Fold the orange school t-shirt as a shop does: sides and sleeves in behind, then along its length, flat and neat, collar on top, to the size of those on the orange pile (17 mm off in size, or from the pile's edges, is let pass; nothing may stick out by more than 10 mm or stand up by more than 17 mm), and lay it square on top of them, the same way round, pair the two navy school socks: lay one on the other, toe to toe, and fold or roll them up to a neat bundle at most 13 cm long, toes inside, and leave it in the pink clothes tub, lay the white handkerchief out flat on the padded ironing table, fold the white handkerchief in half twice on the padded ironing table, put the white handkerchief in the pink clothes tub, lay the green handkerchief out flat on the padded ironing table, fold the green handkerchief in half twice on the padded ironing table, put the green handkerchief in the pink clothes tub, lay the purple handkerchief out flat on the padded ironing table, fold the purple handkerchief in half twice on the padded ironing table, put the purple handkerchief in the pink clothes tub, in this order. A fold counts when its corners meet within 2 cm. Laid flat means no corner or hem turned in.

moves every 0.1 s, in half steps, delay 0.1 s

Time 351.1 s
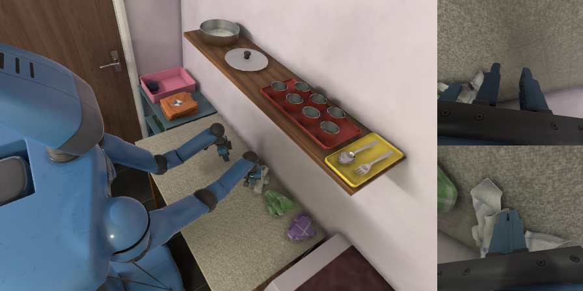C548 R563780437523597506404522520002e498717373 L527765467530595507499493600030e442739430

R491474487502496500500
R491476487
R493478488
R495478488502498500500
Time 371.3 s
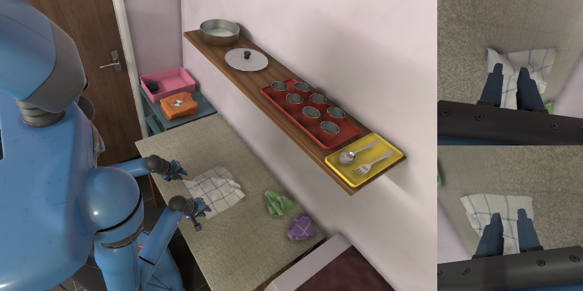C548 R503764386547583530430556455024e440727298 L471764435547583530570444545024e366726400

R532458504483500525500 L518458527483500527500
R532458506483500525500 L518456527483500527500
R532458506483500527500 L518456527485500527500
R530460503483502525503 L516460525485498525503
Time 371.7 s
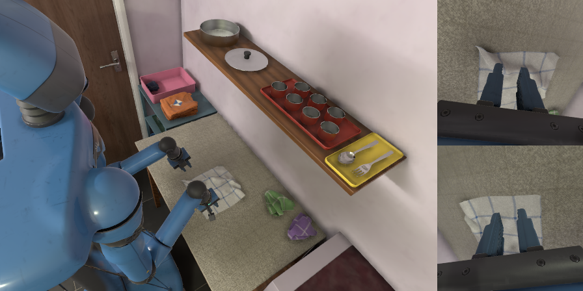C548 R510754387529594519421535449024e449729316 L475754441530594518579465550024e389729404

R518474501488502514500 L511474515490498516500
R504492499495500505500
R496498499
hold
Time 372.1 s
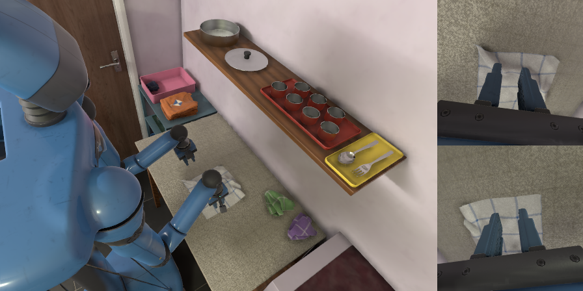C548 R514749388517598511418520447027e458728326 L478749445518598511582479553027e402728410

hold
hold
hold
hold
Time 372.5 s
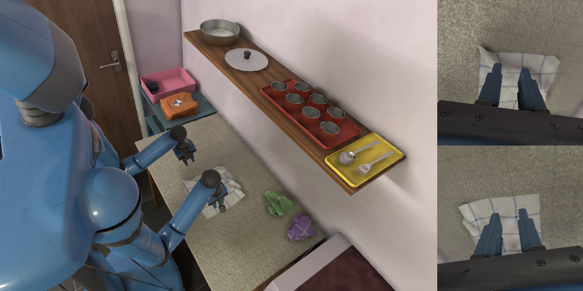C548 R514749388517598511418521447027e458728326 L477749444518598512582479553027e402728410

R518510525 L510510502500500502506
R535520550 L521520505497500505513
R541524558 L529522507496500507500
R543524560 L531524508496500507520
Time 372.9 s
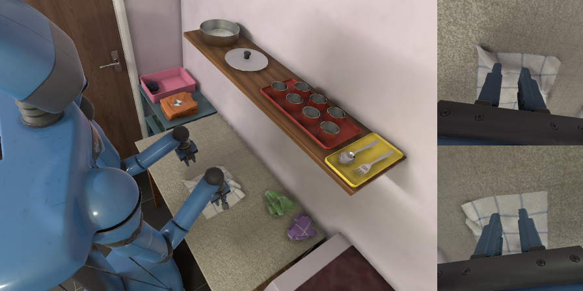C548 R518751393517598511418521447027e462727330 L480751445516598510583481553027e404728411

R543522560 L529524507497500505500
R541522558 L528522505497500505507
R539522557502500499500 L528520505495500505500
R541522558 L528522505495500505507
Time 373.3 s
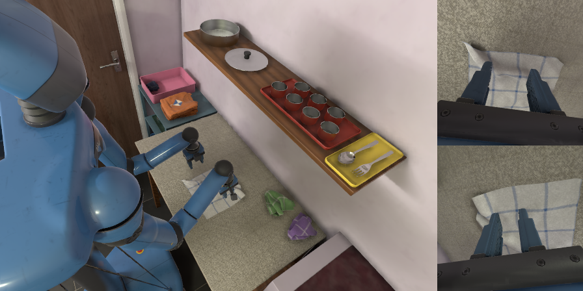C548 R527757406517598511418520447027e469723340 L487757447510599508583487554054e411726414

R541522558 L527524507497500505500
R541522560 L527522507496500507507
R541522560 L527522507496500507500
R541522558 L527522507497500505507
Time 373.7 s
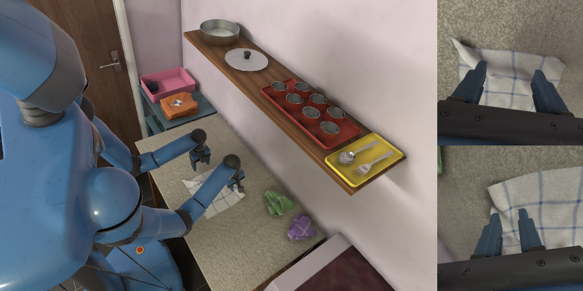C548 R536762419517598511418521447027e477716351 L493762448505600504584493554068e418724416

R541522558 L528522505497500505500
R538520555 L526520504497500505500
R522512535 L516512504
R507502512
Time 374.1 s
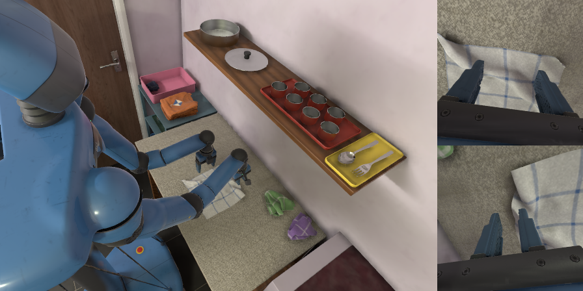C548 R545767432517598511418521447027e486705363 L499767449501600501584499554075e425721419

hold
hold
hold
hold
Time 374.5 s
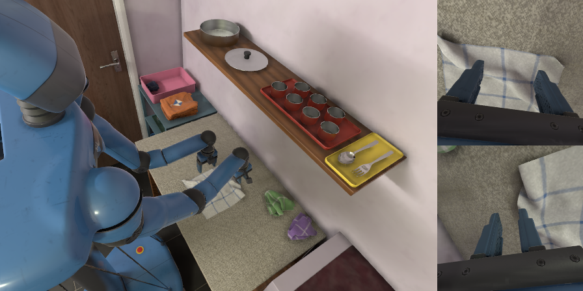C548 R546767434518598512418521447027e487704364 L499767450501600501584499554075e426721419

R502506500 L500506500
R500518500e500518500 L500518500e500518500
R498532500e500536500 L500532500e502536500
R498538500e500544500 L500538500e502542500
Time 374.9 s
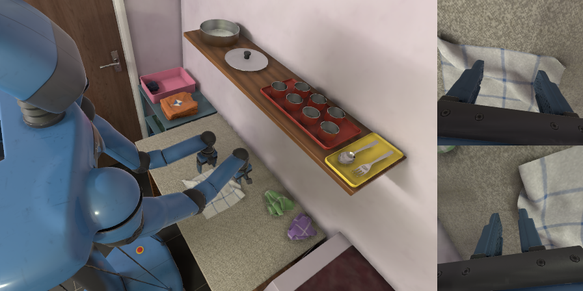C548 R546771434518598512418521447027e487708364 L499771450501600501584499554075e426725419

R500534500e500538500 L500532500e502538500
R500522500e500524500 L500520500e500524500
hold
hold
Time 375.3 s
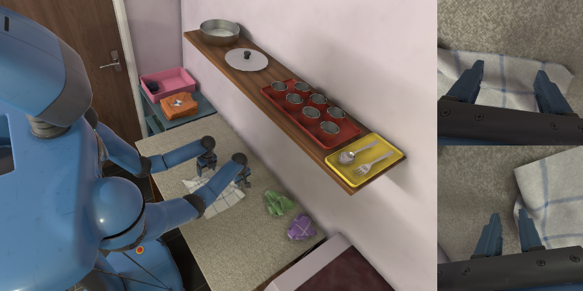C548 R546777434518598512418521447027e487713364 L499777450501600501584499554075e426730419

hold
hold
hold
R500506498494500509503 L500508500
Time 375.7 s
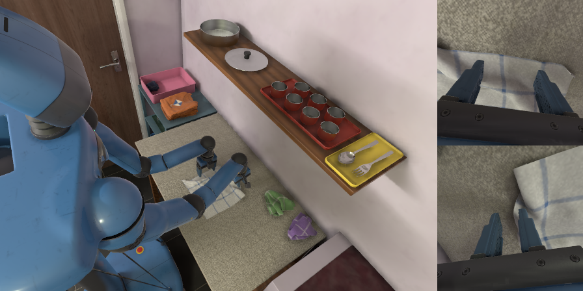C548 R546777434518598512418521447027e487713364 L499776450501600501584499554075e426730419

R499512496490500516505 L498514500498500501500
R499512498487500519500 L498514501
R497512495487500517500 L500512502
R497508497493500511500 L500514500
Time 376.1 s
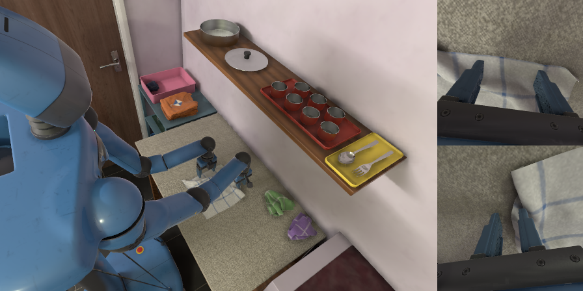C548 R546779433508600505416509446027e492705369 L499779450500600500584500554075e426730420

R499512498 L498514500
R500512498 L498512500
R500512498500500500494 L500510500
R497508497 L500506500
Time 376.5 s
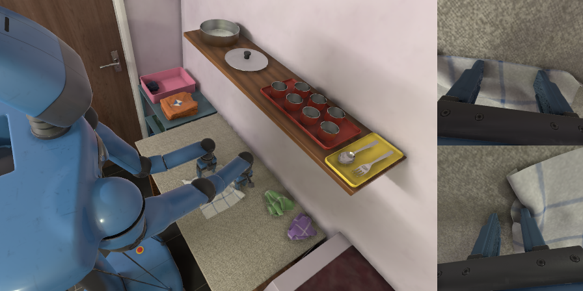C548 R546782433503600502416503446032e496698373 L499782450500600500584500554075e426730420

R494502499500500500487 L500502500
R495502497
R495500497500500500492
R495500497
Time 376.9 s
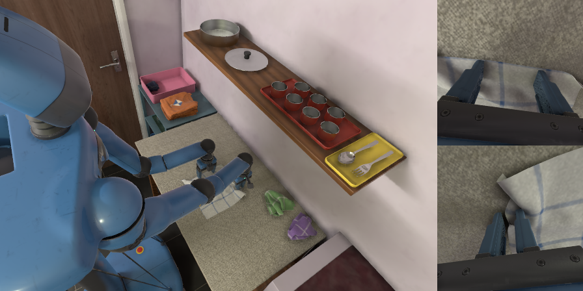C548 R545783432503600501416503446014e495700372 L499783450500600500584500554075e425730420

R495502497500500500495
R493500496
R493502496500500500495
R493504496
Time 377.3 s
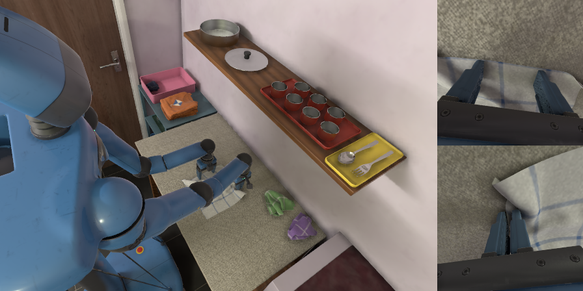C548 R543783431503600502416503446002e493703370 L499783450500600500584500554075e425730420

R495502495
R495502497
hold
hold
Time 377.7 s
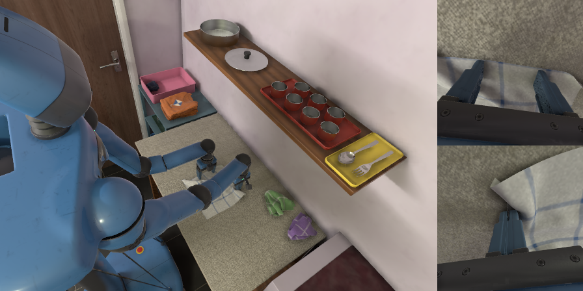C548 R542783431503600502416503446002e492705369 L499783450500600500584500554075e425730420

hold
R498490500 L503500505
R498480500 L504502509
R500474500 L505502512
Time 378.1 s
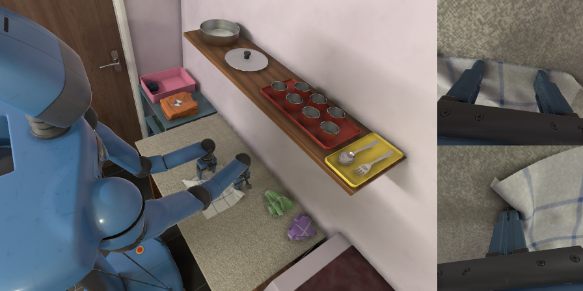C548 R542781431503600502416503446002e492705369 L499783450500600500584500554075e426730420

R500474502 L505502512
R500478502 L505502512
R500480500 L504502509
R500480500 L504502507
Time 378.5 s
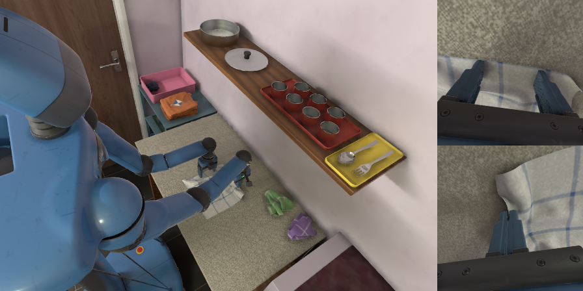C548 R542776431503600502416503446002e491707368 L501783453500600500584500554075e427729421

R498482500 L504502507
R498482501 L504502509
R498482501 L504502509
R500488500
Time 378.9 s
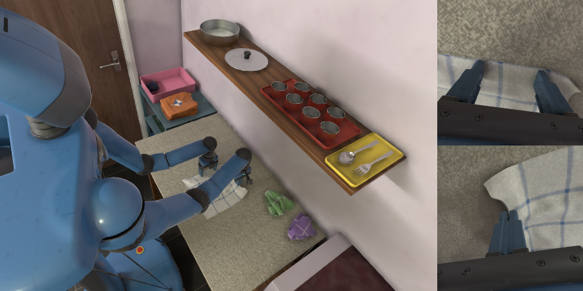C548 R542772431503600502416503446002e490708367 L501783454500600500584500554075e428728422

R500496500
hold
hold
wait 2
R503512503500500498500
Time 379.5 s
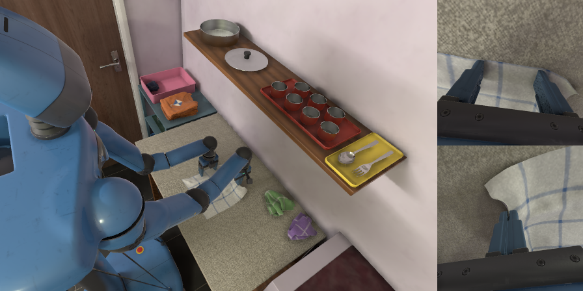C548 R542771431503600502416503446002e490708367 L502783455500600500584500554075e429728422

R507526504503500497500
R509530504503500497500
R507528504503500497500
R508522502503500497500
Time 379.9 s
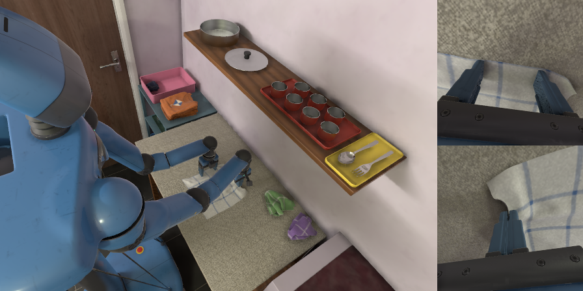C548 R543776431505600503416506446002e491707367 L502783455500600500584500554075e429728422

R506522500501500496500
R506520501503500495500
R504518501503500495507
R506510501
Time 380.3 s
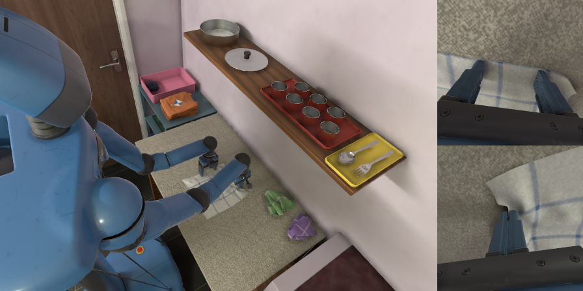C548 R544781432508600505416510446002e491708367 L502783455500600500584500554075e429728422

R509502506502500499514
R513498507503500497500
R511498507501500496508
R511498507
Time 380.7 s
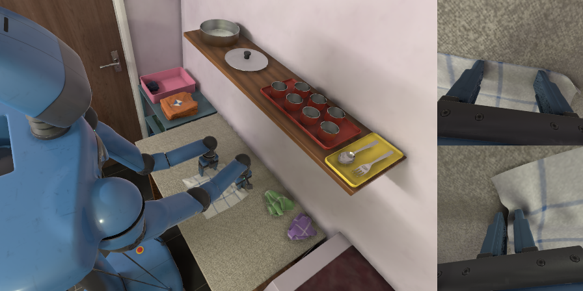C548 R546781433510599507417512446022e491707368 L502783455500600500584500554075e429728422

R511500507502500499500
R515498506503500497500 L500498500
R517500506501500496504 L500494500
R520498509503500497500 L500490500
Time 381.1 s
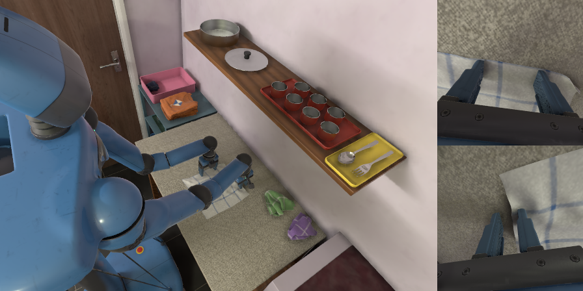C548 R549781434512599508417515447028e493704369 L502782455500600500584500554075e429728422

R519492507503500497500 L502484500500500500495
R513472497 L509462506
R509448488 L517440513500500500481
R505440479 L533436523503500495500
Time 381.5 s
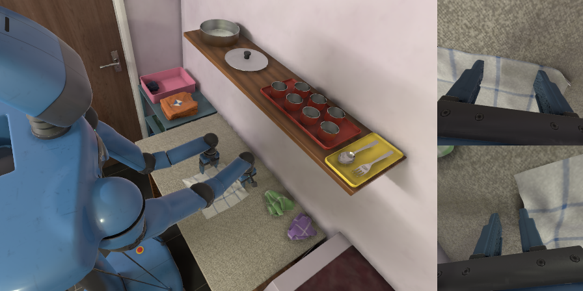C548 R553777435514599509417517447028e495702370 L503776456500600500584500554075e430727423

R503442472 L546444530507500489467
R503446470500500500500 L551448536507500487500
R503446470 L553448536507500487460
R503444470 L553448536509500488465
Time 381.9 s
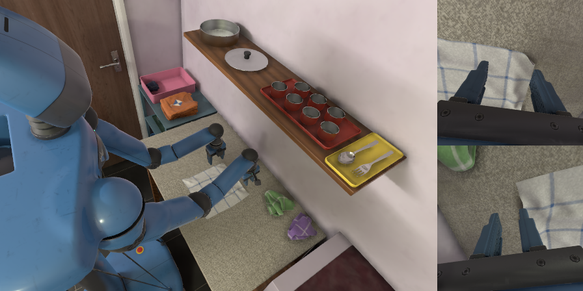C548 R554764429515598510417518447028e492709364 L513764463508600504584491554055e437723427

R503448474 L547450533509500488500
R500470484 L528470519
R500492494 L509490506
hold
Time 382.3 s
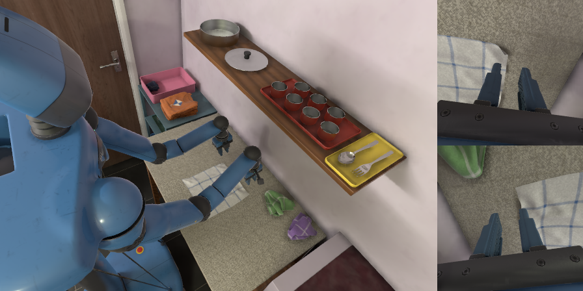C548 R555755424514599510417517447028e492712361 L521755468514599509583483553028e443717430

hold
R500508500498500501500 L504526493
R500520498 L508550485498500501500
R501524496499500504500 L508558484497502503500
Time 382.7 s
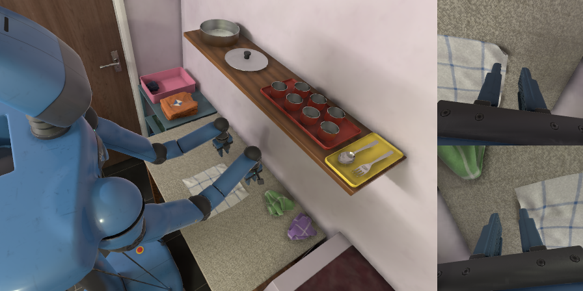C548 R555757424514599509417516447028e493711361 L522759467514599509583484553028e443717430

R501524496499500506500 L510556484499500504500
R500522498497500503500 L510556484499500504500
R499522496497500503500 L508552485497500503500
R499524496 L504544493
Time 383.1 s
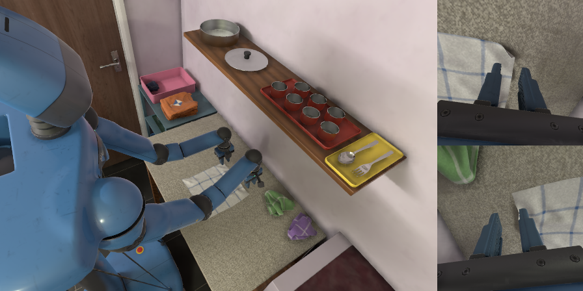C548 R555762423511599507417512446028e493710362 L524772464510599507584487553028e444717428

R501526496 L502534499
R499526496 L501528502
R499524496 L501526504
R501516496 L502516509
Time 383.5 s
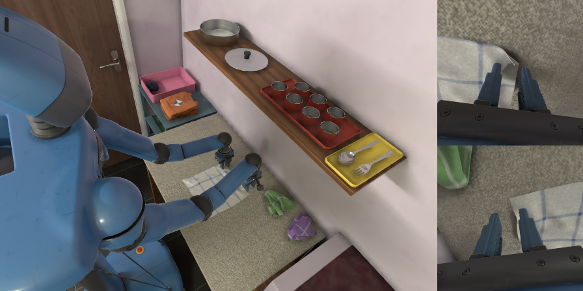C548 R555768422510599506416512446028e494710361 L525780464510599506584488554028e446716429

L504504516
L505500520
L505500520
L508498518
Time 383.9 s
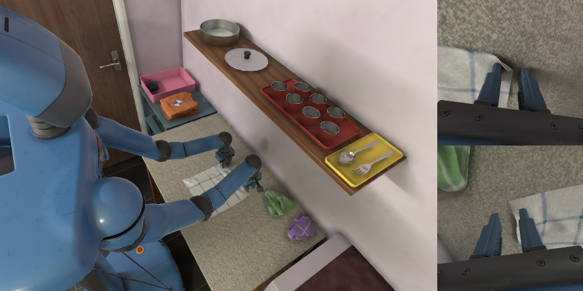C548 R555770422510599507416512446028e494711361 L526782467510599506584488554028e447713431

L506498518
L507498520
L506500518
L503502511
